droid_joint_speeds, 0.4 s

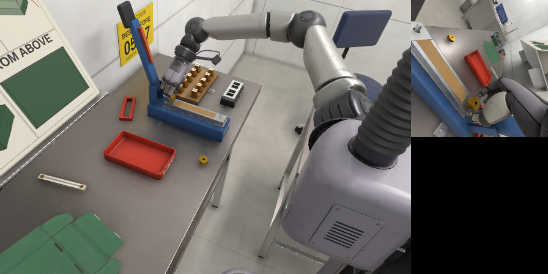R joints 122 62 41 80 -32 -61 -99, 519 -281 84, 21 0 -98, 2 100 0, 16, tips 12 19 104, 12 59 106, 5 36 62, -8 34 55. Torso joints 696. Base. Camera 186 395 645, 21 -69 -69, -92 -38 10

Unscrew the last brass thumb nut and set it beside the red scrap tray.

[0.03, 0.01, -0.02, 0.03, -0.02, 0.05, 0.07, 1.00, 0.000, 0.002, 0.000, -0.001, -0.011, -0.002, 0.000, 0.000, 0.000, 0.000, 0.000, 0.000, 0.000, 0.000, 0.000, 0.000]
